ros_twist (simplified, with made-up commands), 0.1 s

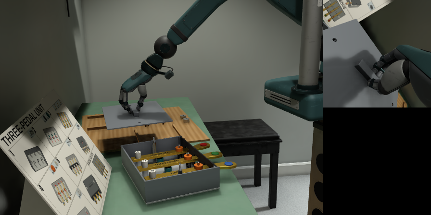R 269 615 932, 23 -1 -97, 4 100 0, 12, tips 15 33 124, 23 60 125, 6 60 125. Base. Camera -914 838 1261, 93 -25 -27, -27 -96 -4

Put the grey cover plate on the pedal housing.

twist: {linear: {x: 0.000, y: 0.000, z: 0.000}, angular: {x: 0.00, y: 0.00, z: 0.00}}
gripper: {position: 0.000}
thumb: {thumb_x: 0.000, thumb_y: 0.000, thumb_z: 0.000}
index: {index_x: 0.000, index_y: 0.000, index_z: 0.000}
middle: {middle_x: 0.000, middle_y: 0.000, middle_z: 0.000}
cmd_vel: {linear: {x: -0.276, y: -0.001}, angular: {z: 0.05}}
